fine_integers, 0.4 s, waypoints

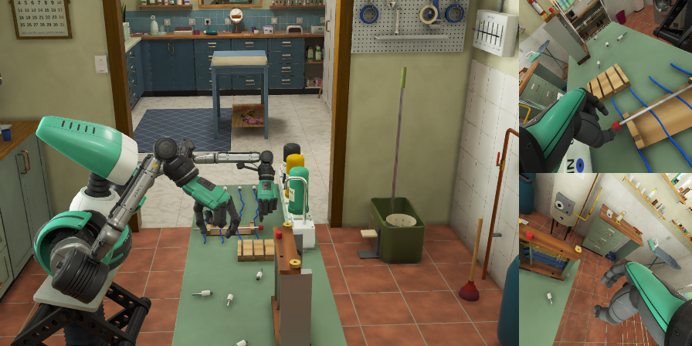R 471 -357 403, 0 0 -100, 98 -18 0, 44, tips 15 17 124, 24 76 125, 7 76 125, -10 40 66, -21 39 60. L 538 396 71, -8 -2 -100, -11 99 -1, 16, tips 15 -25 124, 16 -69 125, 7 -44 74, -10 -40 66, -22 -39 59. Base. Camera 629 -1471 984, -5 93 -37, 100 5 -1
47131,-35694,40293,-24093,-20157,-31,4377,1516,1727,12402,2392,7583,12505,661,7625,12502,-970,4042,6637,-2120,3888,5980,53772,39577,7119,1745,-30538,241,1577,1505,-2536,12441,1551,-6870,12507,655,-4357,7406,-965,-4013,6625,-2153,-3944,5937,0,0,0

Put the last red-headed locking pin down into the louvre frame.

47116,-35748,40273,-24089,-20152,-30,4382,1528,1733,12403,2389,7587,12503,664,7620,12506,-976,4084,6615,-2096,3891,5987,53690,39690,2762,1452,-30550,94,1583,1492,-2544,12442,1545,-6850,12502,652,-4366,7425,-966,-4016,6638,-2087,-3881,5948,-2,19,4
